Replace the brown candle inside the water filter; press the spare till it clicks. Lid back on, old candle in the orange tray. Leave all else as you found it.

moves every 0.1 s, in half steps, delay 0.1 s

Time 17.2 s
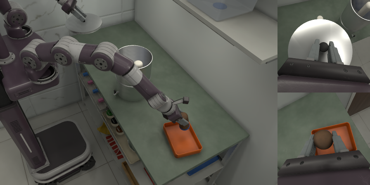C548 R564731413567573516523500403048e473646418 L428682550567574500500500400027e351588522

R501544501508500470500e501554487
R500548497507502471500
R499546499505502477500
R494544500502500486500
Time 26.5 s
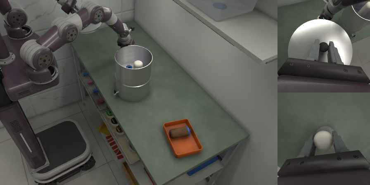C548 R490743560513591540595500469048e449644498 L428682550567574500500500400027e350589521

R499498499501500499490
R499498499501500499490
hold
hold
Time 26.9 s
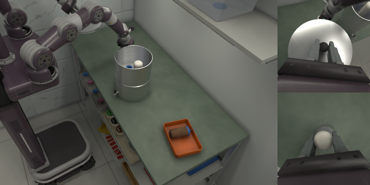C548 R490743560513591540595500469047e449644498 L428682550567574500500500400027e350589521

R499498499500500500500
hold
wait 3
R500498497
R501498496
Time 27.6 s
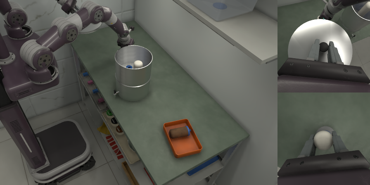C548 R490743560513591540595500469047e449644498 L428682550567574500500500400027e350589521

hold
hold
hold
R499476499
R498452496501500499500
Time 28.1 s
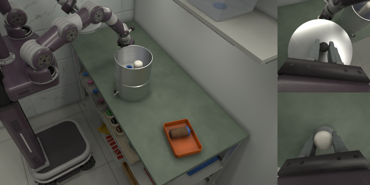C548 R490743560513591540595500469047e449642498 L428682550567574500500500400027e350589521

R498426496507500498500
R498410490511500497500
R497398476514502494500
R495394461512506495500
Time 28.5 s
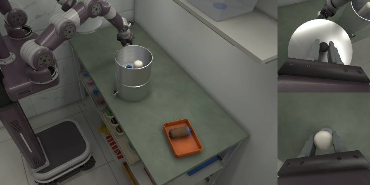C548 R490724557516587547595499468047e446627492 L428682550567574500500500400027e350589521

R493396448511508497500
R494400441511508497500
R494404438508508497500
R494406435508510497500
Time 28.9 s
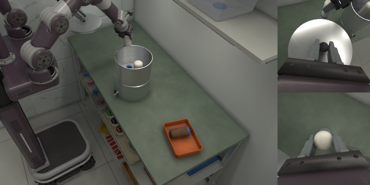C548 R490703546522582552592499462047e440608480 L428682550567574500500500400027e350589522

R495408431508510497500
R498412428506510497500
R499418421503512500500
R504428412501512501500
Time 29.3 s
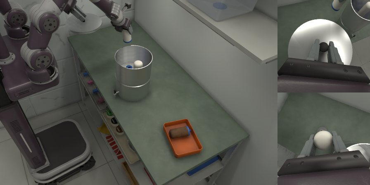C548 R489684530528579554589500454047e430595465 L428682550567574500500500400027e350589522

R512450403497514503500
R517476397490516505500
R519512407488514508500
R517542424486512509500
